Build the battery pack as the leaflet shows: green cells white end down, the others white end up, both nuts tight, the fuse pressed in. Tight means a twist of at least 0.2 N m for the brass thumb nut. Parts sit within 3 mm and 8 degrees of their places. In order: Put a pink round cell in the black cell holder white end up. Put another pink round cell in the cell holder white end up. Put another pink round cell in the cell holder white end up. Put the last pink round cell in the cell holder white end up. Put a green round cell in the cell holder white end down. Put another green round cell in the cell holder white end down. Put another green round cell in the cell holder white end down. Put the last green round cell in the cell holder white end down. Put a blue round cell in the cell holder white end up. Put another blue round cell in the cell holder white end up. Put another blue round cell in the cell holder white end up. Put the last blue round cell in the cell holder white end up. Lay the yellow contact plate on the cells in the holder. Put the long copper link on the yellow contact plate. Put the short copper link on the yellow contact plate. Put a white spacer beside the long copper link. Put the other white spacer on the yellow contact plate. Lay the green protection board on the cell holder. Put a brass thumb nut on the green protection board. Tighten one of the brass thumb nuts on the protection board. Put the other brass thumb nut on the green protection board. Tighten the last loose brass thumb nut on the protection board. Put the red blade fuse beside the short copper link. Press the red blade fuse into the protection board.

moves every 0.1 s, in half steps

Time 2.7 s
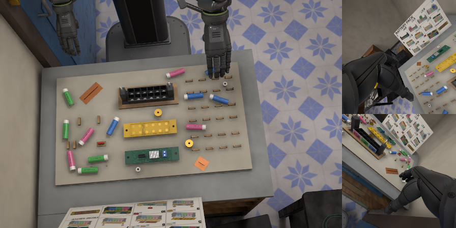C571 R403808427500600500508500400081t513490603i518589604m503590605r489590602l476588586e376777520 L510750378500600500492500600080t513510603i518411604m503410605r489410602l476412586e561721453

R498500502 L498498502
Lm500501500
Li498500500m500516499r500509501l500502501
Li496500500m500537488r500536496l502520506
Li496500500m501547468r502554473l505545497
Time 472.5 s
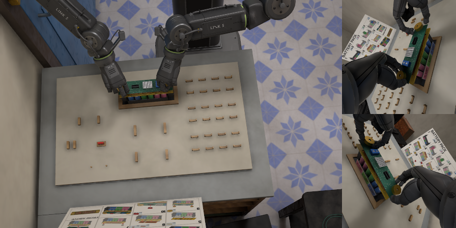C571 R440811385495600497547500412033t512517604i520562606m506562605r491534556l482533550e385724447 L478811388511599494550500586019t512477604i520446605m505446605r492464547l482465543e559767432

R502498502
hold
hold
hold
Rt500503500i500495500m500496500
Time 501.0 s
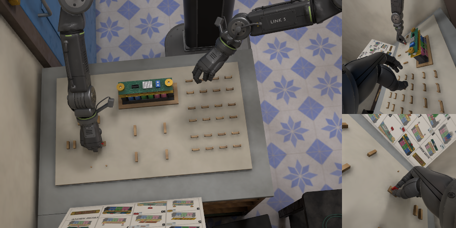C571 R421833343500600499508499400000t513531606i514546606m505536563r492534555l482533550e420742425 L507804390490598481579520558033t513483605i520437605m505438606r492466555l482467550e600737417

R502490502t500508497i501492497m500500498r500500499l500500498
R504484503t501512494i502489495m500500497r500500497
R504478503t501514495i501491496l501500498
R503476505t501513496i501493497m500500497l501500498
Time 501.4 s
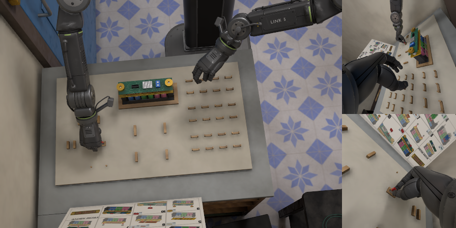C571 R421830343500600499508499400000t512530605i514542605m505536560r492534553l482533548e419740425 L507804390490598481579520558033t513483605i520437605m505438606r492466555l482467550e600737417

R501480504i501494497m500500497r500500498
R503484505i501494497r500500498l500500498
Rt502513495i501494497m500500497r500500498l500500498
hold
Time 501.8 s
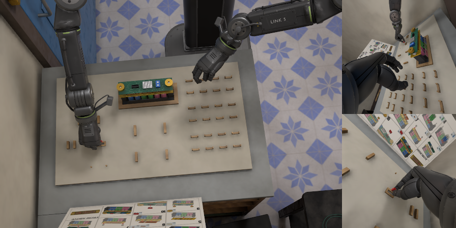C571 R421829343500600499508499400000t512530605i514542605m505537557r492534551l482533546e418738425 L507804390490598481579520558033t513483605i520437605m505438606r492466555l482467550e600737417

Rt503513495i501494497m500500497r500500498l500500498
hold
hold
R505482505i501495498m500501498r499501498l500501499
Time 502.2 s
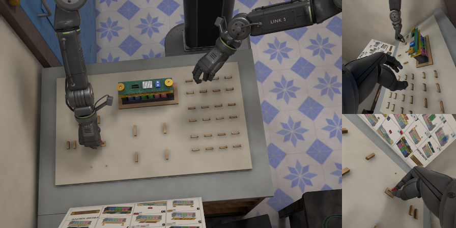C571 R421828343500600500508500400000t513530605i514542605m505537554r492534549l482533544e418738425 L507804390490598481579520558033t513483605i520437605m505438606r492466555l482467550e600737417

R510468512
R521460528500502500500
R534458545500504500500
R547456562500506500500
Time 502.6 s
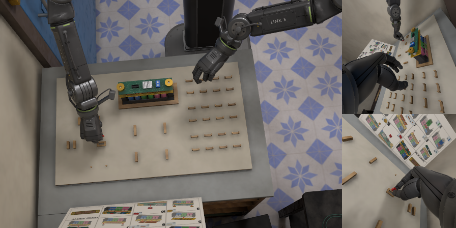C571 R424823348500600500506500400000t513530605i514542605m505538553r491535548l482534544e413732427 L507804390490598481579520558033t513483605i520437605m505438606r492466555l482467550e600737417

R563448583496508501500r500501499l500501499
R574442600494510501500
R583436610493512503500
R586436612493514503500
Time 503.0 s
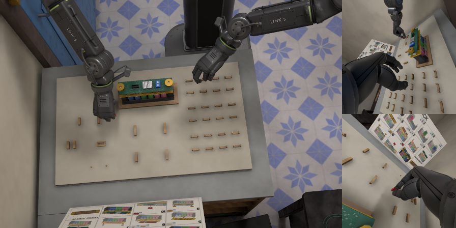C571 R434815361499600498501498400000t513530605i514542605m505538553r491536547l482535543e403730440 L507804390490598481579520558033t513483605i520437605m505438606r492466555l482467550e600737417

R588440613494512501500
R583448608496510501500
R573460596498508500500
R557476576500506500500
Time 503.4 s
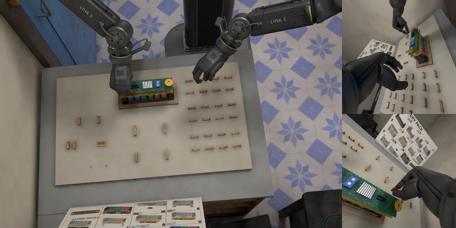C571 R447806378497600494495494400000t513530605i514542605m505538553r491536547l482535543e399728448 L507804390490598481579520558033t513483605i520437605m505438606r492466555l482467550e600737417

R537494552500504500500
R523508531
R511510514t504514496
hold
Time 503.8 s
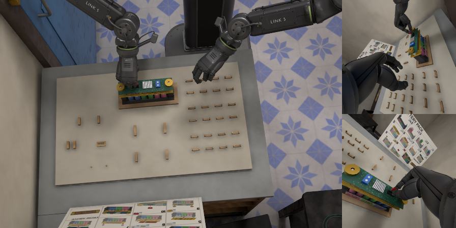C571 R452806385497600494493494400000t513530605i514543605m505538553r491536547l482535543e399729448 L507804390490598481579520558033t513483605i520437605m505438606r492466555l482467550e600737417

hold
hold
hold
hold
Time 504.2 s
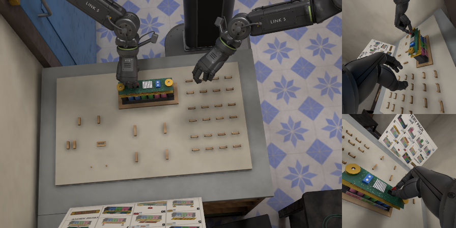C571 R452807385497600494493494400000t514531605i514543605m505538553r491536547l482535543e399729448 L507804390490598481579520558033t513483605i520437605m505438606r492466555l482467550e600737417

hold
R500500502
hold
hold
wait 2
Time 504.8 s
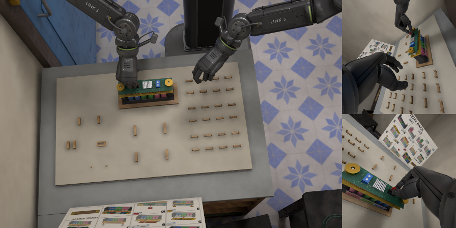C571 R452807385497600494493494400000t514531605i514543605m505538553r491536547l482535543e399729449 L507804390490598481579520558033t513483605i520437605m505438606r492466555l482467550e600737417

R500498502500496498500
R495498503501492496500
R495502503501492496500t501513495i501494497
R497506504
